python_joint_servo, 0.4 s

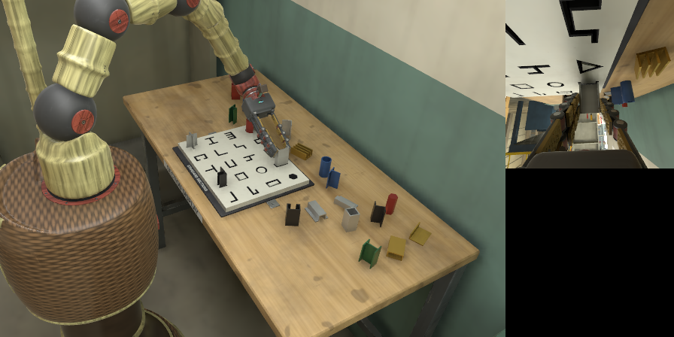R joints -31 36 44 65 -55 78 -32, 610 87 77, 12 -86 -49, 99 13 1, 39. Torso joints 269. Base. Camera 70 -939 876, 32 72 -61, 93 -37 4
arm.servo_j([-0.538, 0.627, 0.762, 1.138, -0.963, 1.361, -0.554])
arm.gripper.move(0.039)
torso.move(0.269)
base.move(0.000, 0.000, 0.000)

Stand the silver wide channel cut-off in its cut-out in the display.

arm.servo_j([-0.537, 0.660, 0.765, 1.121, -0.968, 1.349, -0.539])
arm.gripper.move(0.030)
